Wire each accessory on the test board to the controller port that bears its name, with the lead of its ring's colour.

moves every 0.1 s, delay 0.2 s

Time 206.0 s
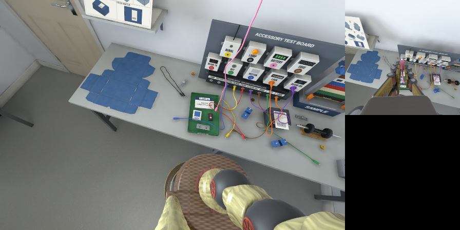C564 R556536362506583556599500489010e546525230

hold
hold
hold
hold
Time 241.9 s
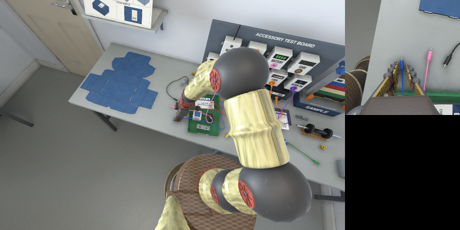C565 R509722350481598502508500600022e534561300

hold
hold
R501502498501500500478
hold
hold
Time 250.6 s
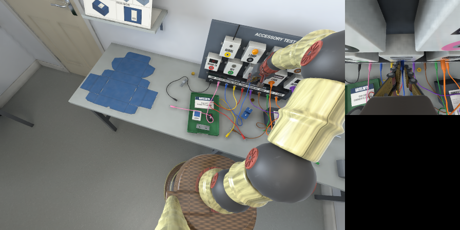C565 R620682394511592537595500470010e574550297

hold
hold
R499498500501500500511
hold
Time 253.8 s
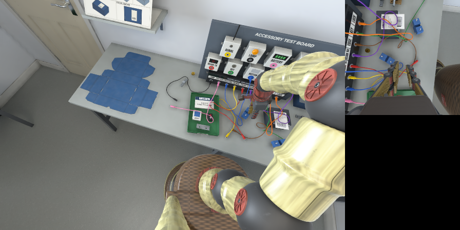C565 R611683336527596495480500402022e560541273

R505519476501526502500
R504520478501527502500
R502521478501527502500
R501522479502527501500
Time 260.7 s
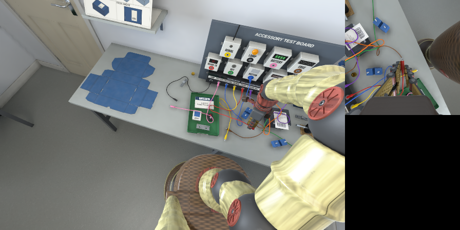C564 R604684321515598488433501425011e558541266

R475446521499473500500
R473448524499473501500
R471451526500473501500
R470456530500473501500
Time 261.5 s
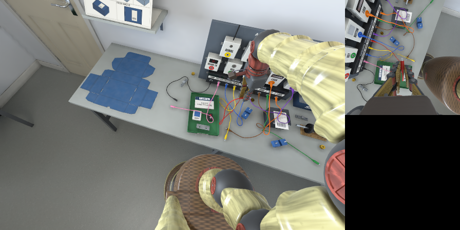C564 R583643341521598501505500400011e548532247

R466491547501472500500
R468501549500472501500
R470508550501473501500
R474516549501473501500
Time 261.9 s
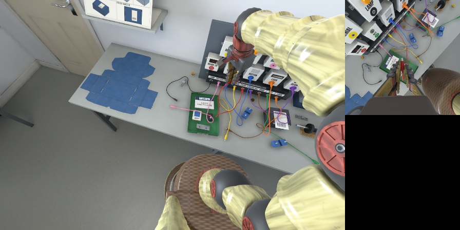C565 R567636361520598509547499412011e548532255

R478523546502472501500
R485533543502473501500
R492540540502474500500
R498544537502477500500
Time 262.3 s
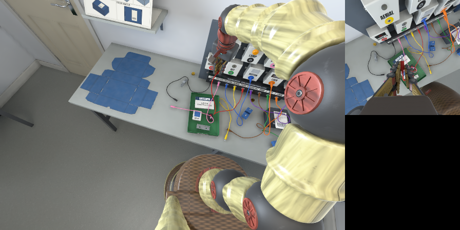C565 R557644380514598516577499436011e548535271

R501544535502482500500
R504541531501488500500
R506538528501492500500
R507534525502495501500
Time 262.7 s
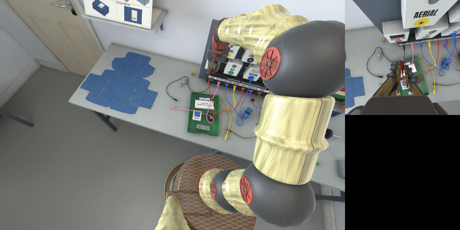C565 R556662395509598519592499461011e548542288

R508530523
R507525519501499500500
R506519515
R504510508
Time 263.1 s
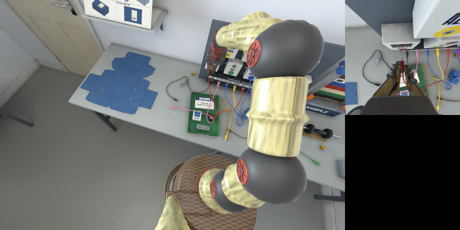C565 R558676406507598521594500467011e550550302

hold
R501498499
hold
hold
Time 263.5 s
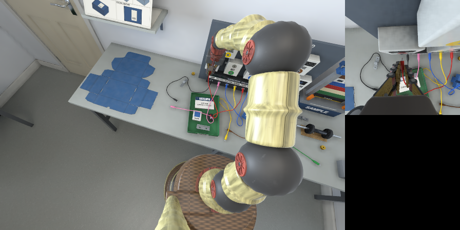C565 R559681408507598521594500467011e550554306

hold
R502499499
R503498499
hold
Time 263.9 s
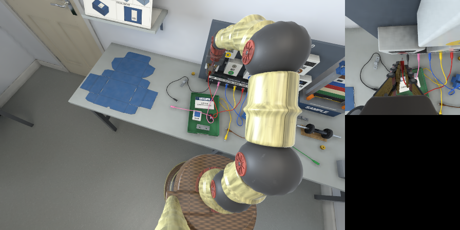C565 R559681409508598521594500467011e550554307

hold
hold
R502498503500499500500
R503497507500498500500
R504497508
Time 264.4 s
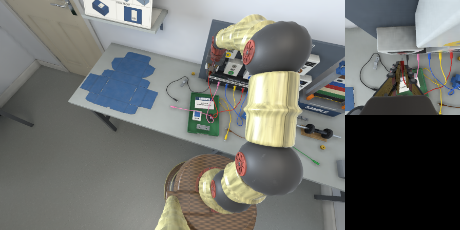C565 R560681409508598521594500467011e550554307

R503498506
R503497504
R502497503
R502497503501500500500
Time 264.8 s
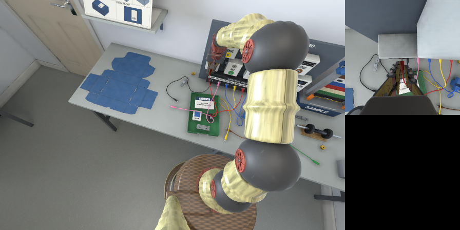C565 R561680412507598521595500468011e551555309

hold
hold
hold
R501497503
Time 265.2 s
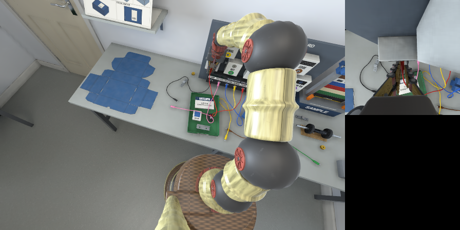C565 R561680413507598520595500468011e551556310

R502497504502500500500
R502497505
R503496506
R503496507
hold
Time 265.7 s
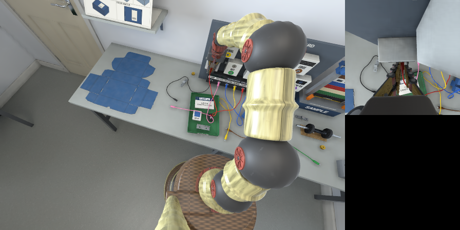C565 R562680414507598521595500468011e551556311

R502496505
R502496504
R501497502
R500498499
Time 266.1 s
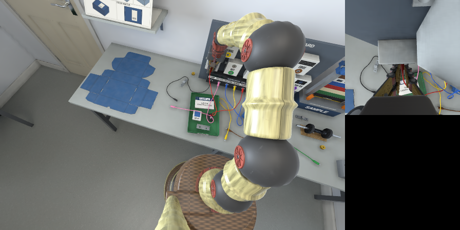C565 R562680415507598520595500468011e552557312

R500498499501500500500
hold
hold
R501498499500499500511
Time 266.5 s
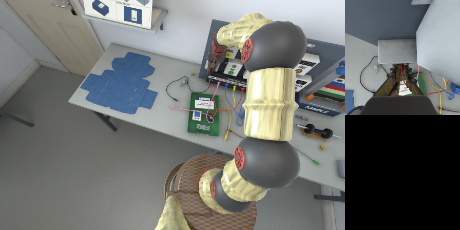C565 R562680414507598521595500468011e551556311

hold
hold
R500498499
hold
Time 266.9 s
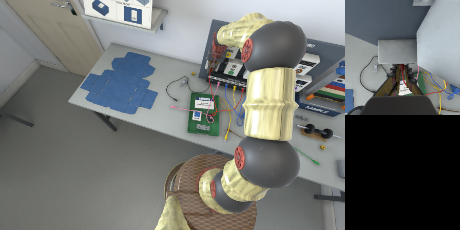C565 R562680414507598521595500469011e551556311

hold
hold
hold
R501497497
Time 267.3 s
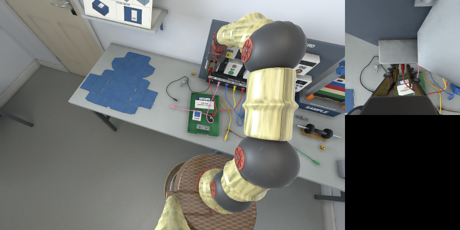C565 R562680414507598521595500469022e551556310

R498491491
R497483482500501500500
R502477470500503500500
R511477460500506500500
R529486456500512500500
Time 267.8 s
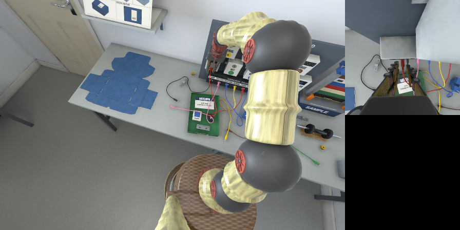C565 R561677410507598521595500468022e551553306

R546497455499516500500
R555504456499518500500
R556504456499519500500
R555503455499519500500
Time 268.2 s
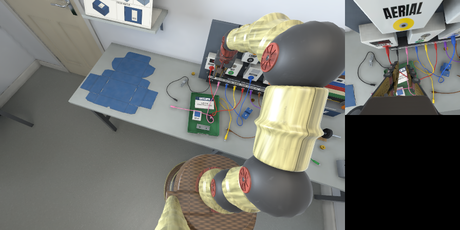C565 R571672394510597520589500455022e554546294

R555503454499519500500
R555503454499519500500
R555503454499519500500
R555503455499519499500
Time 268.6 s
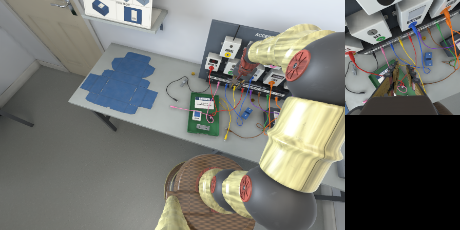C565 R593674376514598517574501433022e559543284

R555503455499519499500
R555503455499519499500
R555504454499520499500
R555503455499520499500
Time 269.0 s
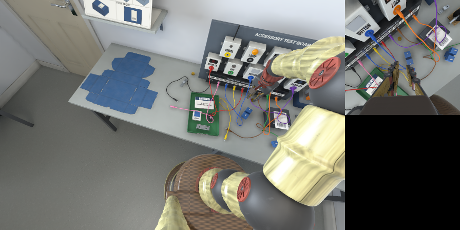C565 R612675360517598513557501418022e564542277

R554503455499519500500
R554502455499519500500
R554503454499519499500
R554503454499519499500
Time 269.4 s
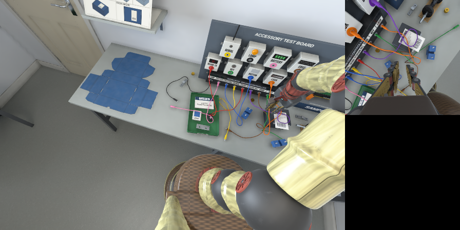C565 R637678339519598507529501404022e572542274

R554503455499519499500
R554505455499519499500
R554508455499519499500
R553512455499519499500
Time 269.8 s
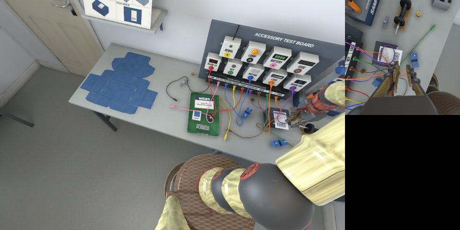C565 R659679320519598501502501400022e581544271

R552516456499520499500
R551521457499520499500
R550524457500520499500
R548528458500519499500
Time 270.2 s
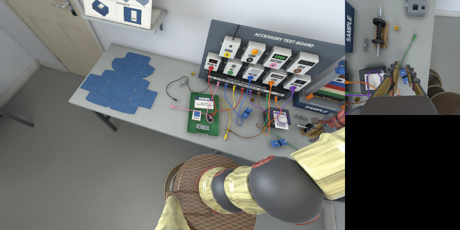C564 R678684304518598496479500402022e595550269

R546531460499519499500
R542531465499517499500
R536528470500515499500
R527522476500511499500
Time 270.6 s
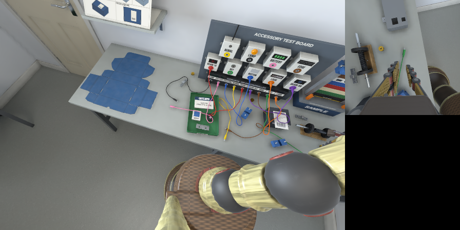C564 R698695287516598491453500412022e612562267

R519515482500508498500
R510506491
R503501496
hold
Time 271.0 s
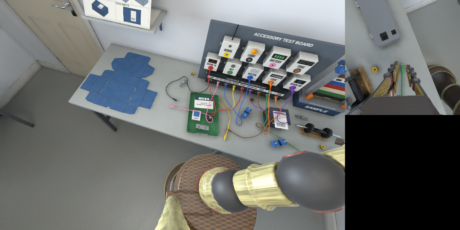C564 R711706276513598488437499423022e623572264

hold
hold
R499498499500501500500
hold
R498498499500500500500
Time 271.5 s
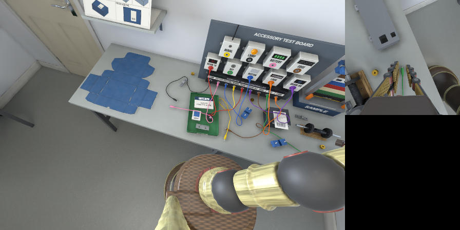C564 R713707274515598488435500424022e624572264

hold
R499498499
hold
R499499500
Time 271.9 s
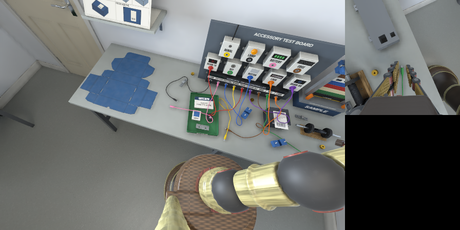C564 R713707274514598488435500424022e624572264

R495504503
R491509507
R487516511
R485521513500499500500
R486524511
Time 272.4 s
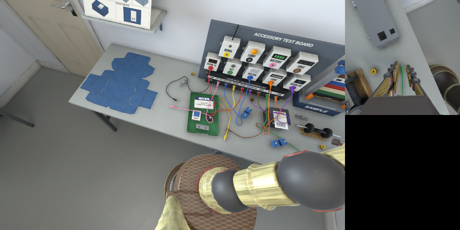C564 R711710276514598488435500424022e624573265

R492522506
R496518502
R497514500
R499506499
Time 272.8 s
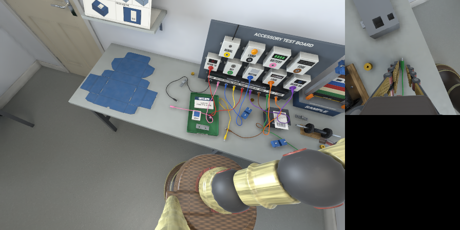C564 R707720280514598487435500424022e625577268

R499501499
hold
hold
R499501499500500500478
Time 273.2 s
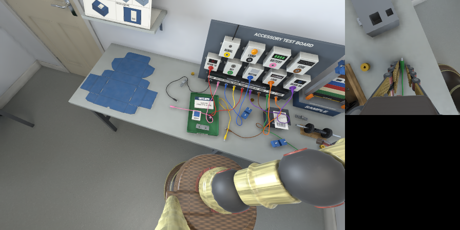C564 R707723280514598488435500424022e626580269

hold
hold
R498501499499500500500
hold
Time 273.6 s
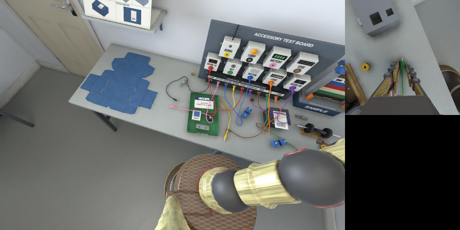C564 R707723281514598488435501424022e626580269

hold
hold
hold
R498500498
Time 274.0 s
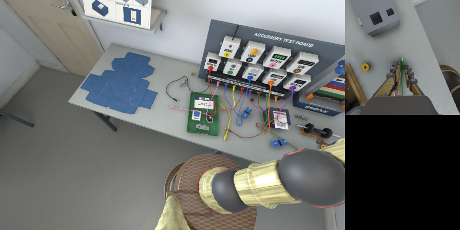C564 R707723281515598488435500424011e626580269

hold
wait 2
R498489498
R497477500
R496461505500497500500
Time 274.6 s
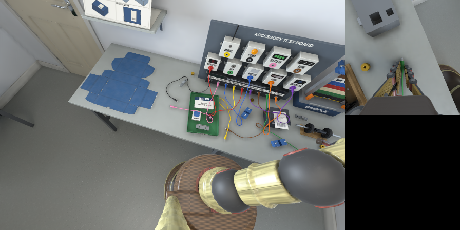C564 R707723281515598488435500424011e626580269

R491452511500494500500
R485446521500490500500
R478445528500486500500
R475445532500483501500
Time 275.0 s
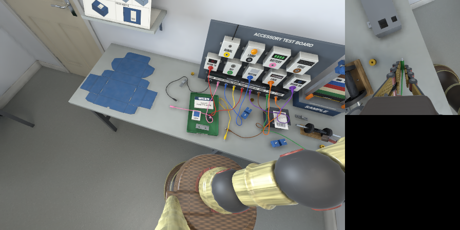C564 R705710283516598488439500421011e620571268

R472446532500483501500
R468447529500482501500
R463448524500482501500
R457449519501482501500
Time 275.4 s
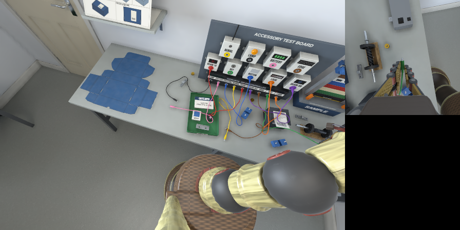C564 R696688295518598492457500410011e605556270

R453451515501482501500
R449455511500482501500
R445459508500482502500
R441466507500482502500
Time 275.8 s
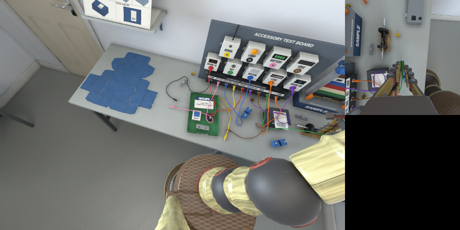C565 R679668304520598497482501402011e586543266

R438472507500482501500
R435480506500482501500
R433487506500482501500e456494474
R433493508500482502500e461498474
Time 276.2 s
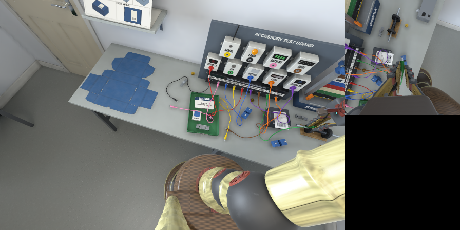C564 R656653308520598501507500400011e565535258

R433497513500481502500e468500475
R437495522500481502500e476499480
R441493530500481502500e486499485
R447490539500481502500e496499493
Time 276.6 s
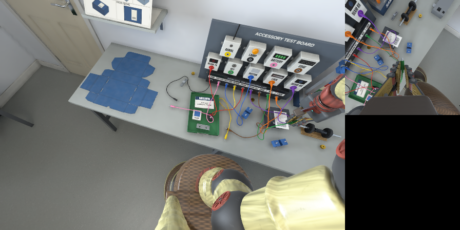C564 R629649313519598506533499406011e548532247

R452488545500481502500
R458486551501481502500
R462487554501481502500
R465490557501481501500
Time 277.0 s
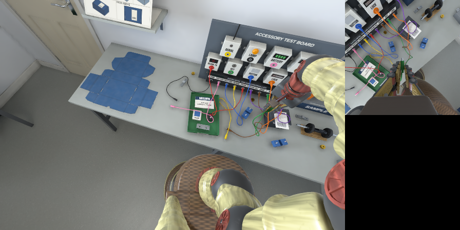C564 R607646328517598510557498418011e545532243

R467496559501481501500
R472505560501481501500
R477515560501481501500
R485526556502481501500
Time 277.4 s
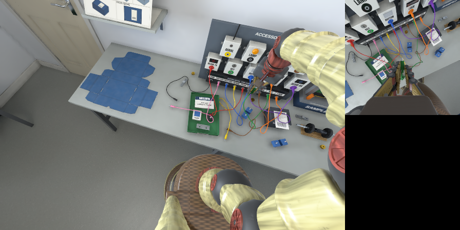C564 R593642351513598513576498435011e550532253

R491534552502483501500
R497538545502486501500
R501538540501490500500
R504536535501493500500
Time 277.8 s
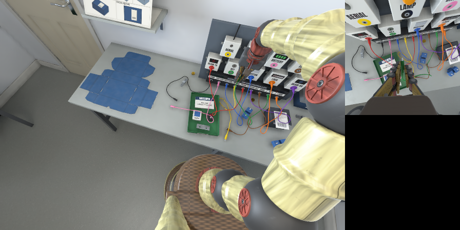C565 R586652375508598516590499457011e555536273

R505534531502495500500
R506532527502497500500
R507529524
R506524519501499500500
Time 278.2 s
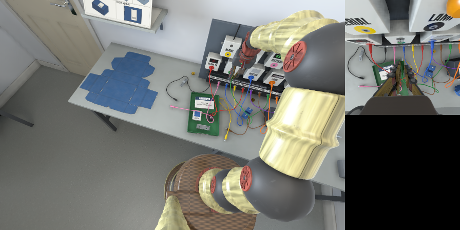C565 R586668389506598517595500468011e559544291

R505519515
R503510508
hold
hold
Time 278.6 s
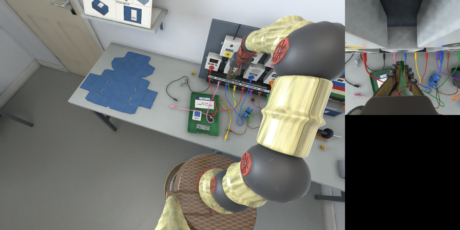C565 R589679398506598518595500469011e562551301

hold
R502499503500501500500
R504498507
R504498508
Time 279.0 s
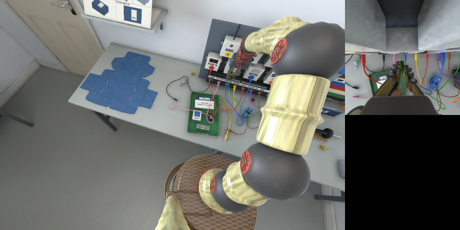C565 R589679399506598518595500469011e562552303

R503497505
R502497504
R501497504
hold
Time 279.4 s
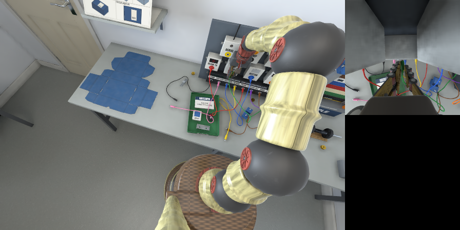C565 R590680401506598518595500469011e563553304

hold
R501497502
hold
R501497502
R502496504
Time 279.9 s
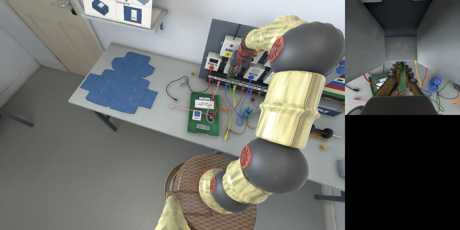C565 R591680403506598517595500468011e564554306

R502496506502500499500
R503496508
R503496508503500499500
R503495509
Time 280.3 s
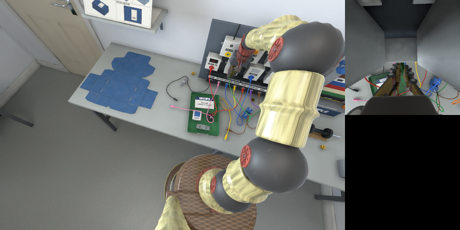C565 R591680403506598517595500468011e564554307

R503495509
hold
hold
R501496502502500500500
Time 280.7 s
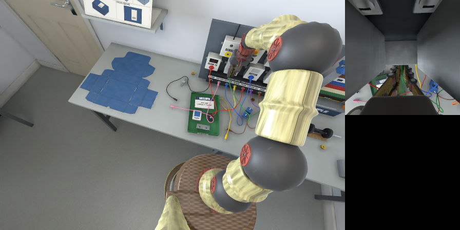C565 R591680405506598517595499468011e564555308

R500497499
R500498498
R500498498501500500500
hold
hold
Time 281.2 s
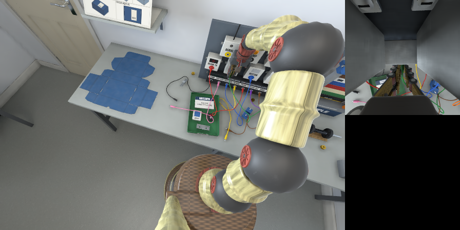C565 R591680404506598518595500468011e564554306

hold
hold
R500497498
hold
hold
R500497498500500500511
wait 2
